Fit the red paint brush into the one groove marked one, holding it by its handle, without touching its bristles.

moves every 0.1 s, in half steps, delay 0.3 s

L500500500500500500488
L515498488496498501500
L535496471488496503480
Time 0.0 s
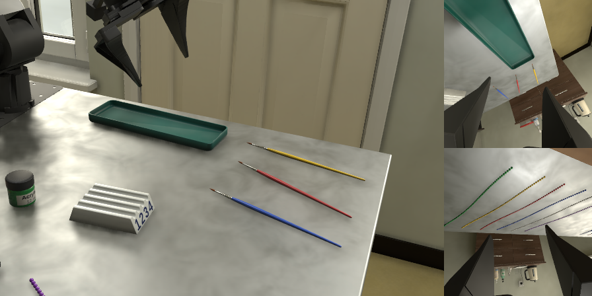C528 R439559278557582510480502598075 L483562429559578478575457550075

L568494445481492508500
L601492419471488510490
L622498398463484513500
L631506389460482515495
L633518385460480517500
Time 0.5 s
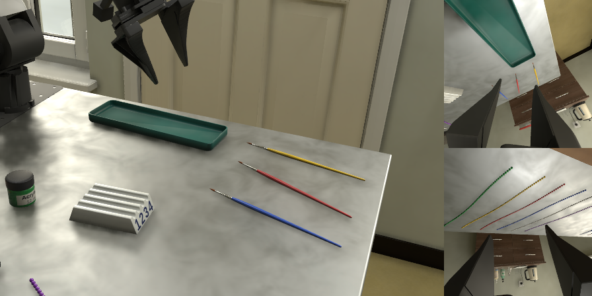C528 R439559278557582510480502598075 L487563426556580478576461552037

L631528385460480519500
L627544387462480521500
L621556392465480523500
L605564404469482522500
L581564423474486519500
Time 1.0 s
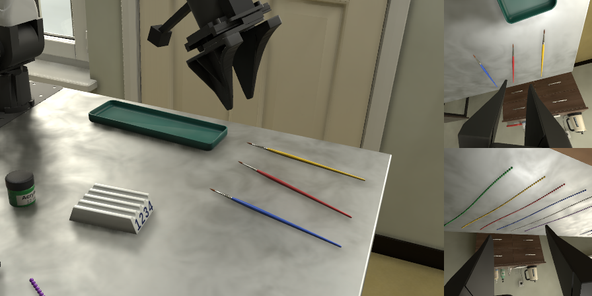C528 R439559278557582510480502598075 L511566407550580468573480565031

L552552445482490514500
L530534466487494510500
L515518478491496505500
hold
hold
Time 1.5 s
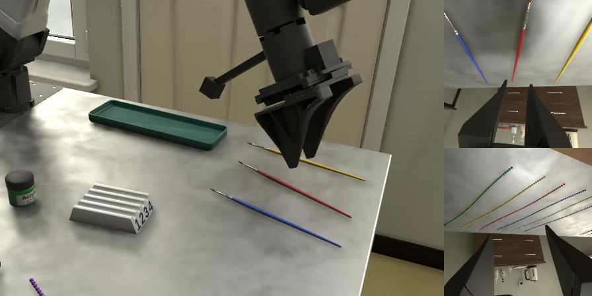C528 R439559278557582510480502598075 L529578393544581461569498573031

hold
L507500491496498499495
L516506482496496497500
L527516470495496493494
L530526468495494491500
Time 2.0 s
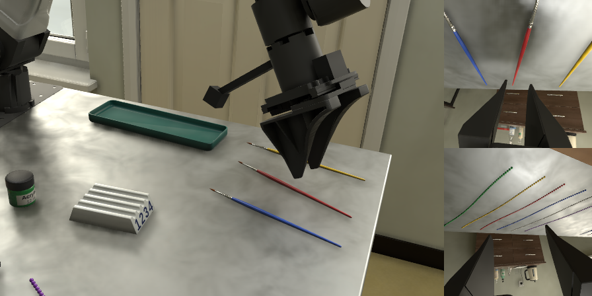C528 R439559278557582510480502598075 L529579391543581460568500574031

L530534470
L525530477
L520526485
L515516490497496494500
hold
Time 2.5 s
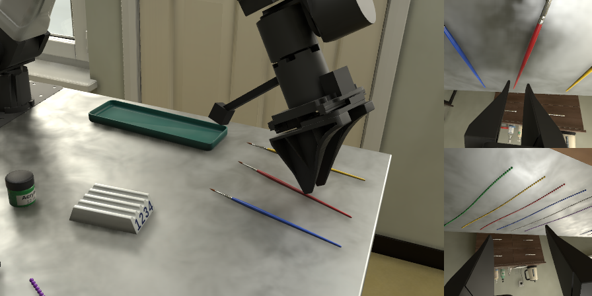C528 R439559278557582510480502598075 L532583387545580459567500574023

L510506497498496496477
hold
hold
L506506499500498498500
L504508499
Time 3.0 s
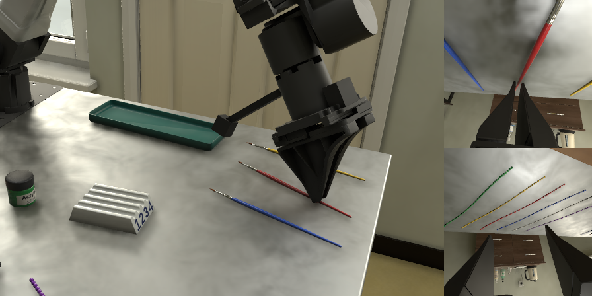C528 R439559278557582510480502598075 L533585386546578459566500575002

hold
hold
hold
hold
L496478499500496500500
L485450496500492500500
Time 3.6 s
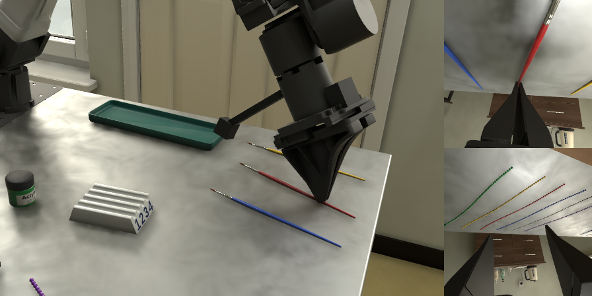C528 R439559278557582510480502598075 L534585385548577458566500575002

L454426488500484502500
L419414478498474502500
L382426473499466506500
L358450474499456508500
L352468474499450508500
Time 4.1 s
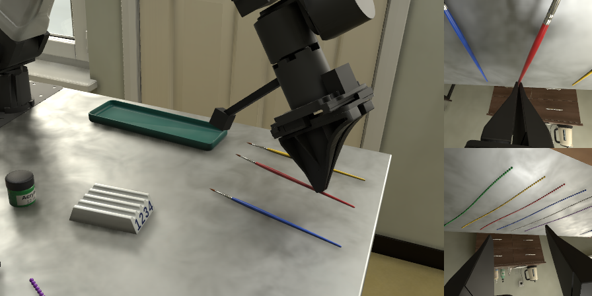C528 R439559278557582510480502598075 L532578383550576458565499576002

L353482472499446506500
L355496470499442504500
L364510473499442504500
L385524480498444502500
L412532491500450502500
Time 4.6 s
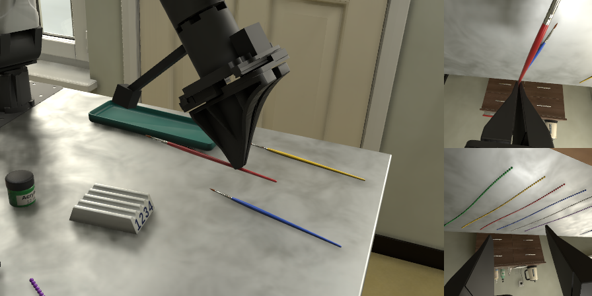C528 R439559278557582510480502598075 L505569374554577466551503586002

L449528496498460498500
L478516499
L496508501
L502504502498488496500
L504502503
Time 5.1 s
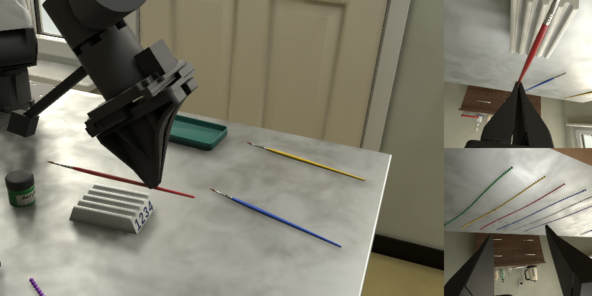C528 R439559278557582510480502598075 L484573369558579478530504595002

hold
L504502499
L505510491
L504520485
L504530485498498498500
L504532485
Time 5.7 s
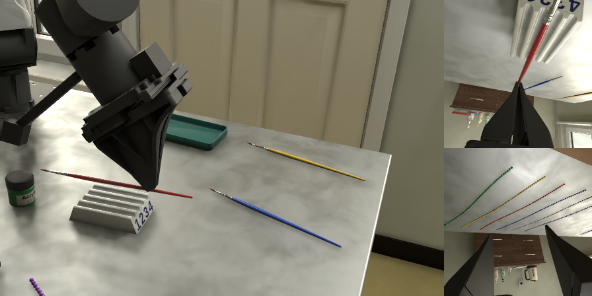C528 R439559278557582510480502598075 L484574369560578481524505597002

L503532490
L505526489
L505520489
L505514491
L505512491
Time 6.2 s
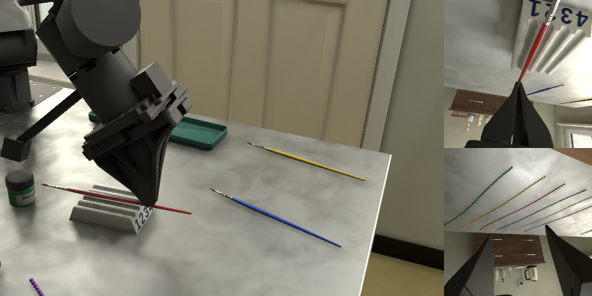C528 R439559278557582510480502598075 L484579368559578482524504597002

hold
L504506498
hold
hold
L502504500500498500516
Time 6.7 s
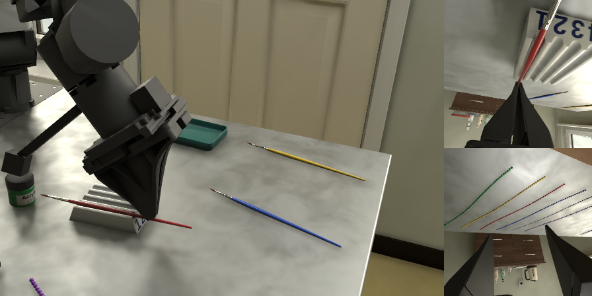C528 R439559278557582510480502598075 L484582367560578481524506597002

hold
hold
hold
L500486500
L498462500
L491428505500498500507
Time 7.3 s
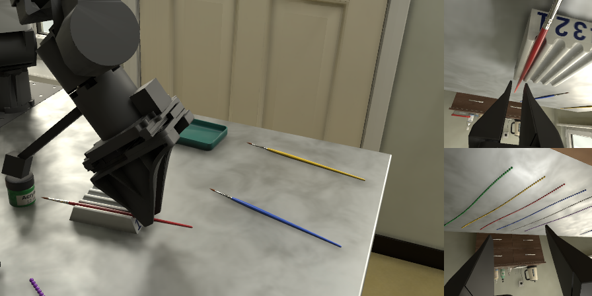C528 R439559278557582510480502598075 L484582367560578481524506597018

L477396513500498502500
L463390523505498505505
L450410533
L450442539511496511500
hold
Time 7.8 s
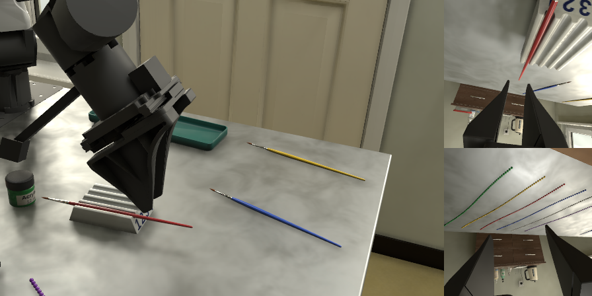C528 R439559278557582510480502598075 L484573365561576478524508597025

hold
hold
hold
L499498506502498500500
hold
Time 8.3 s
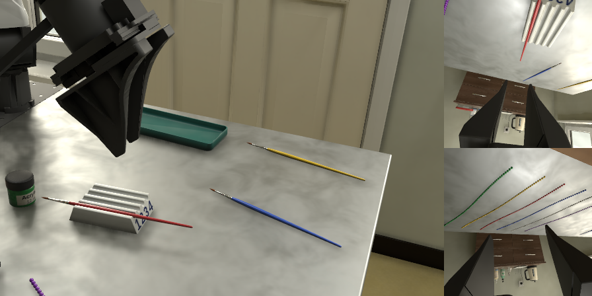C528 R439559278557582510480502598075 L478561368558579479524507597030

hold
hold
hold
hold
hold
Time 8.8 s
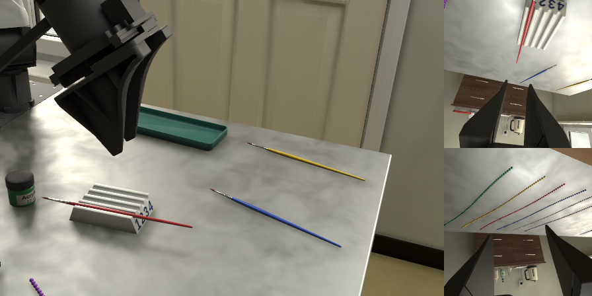C528 R439559278557582510480502598075 L477561369557580481524506597030

hold
hold
hold
hold
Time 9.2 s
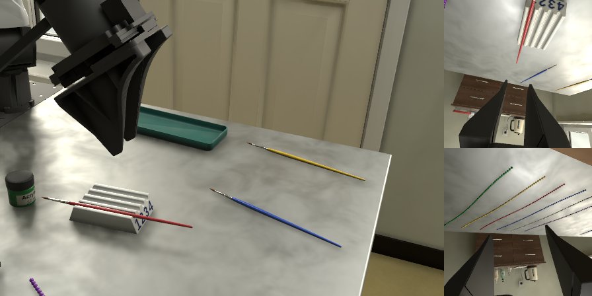C528 R439559278557582510480502598075 L477561369557580481524506597030

hold
hold
hold
L501496504
done
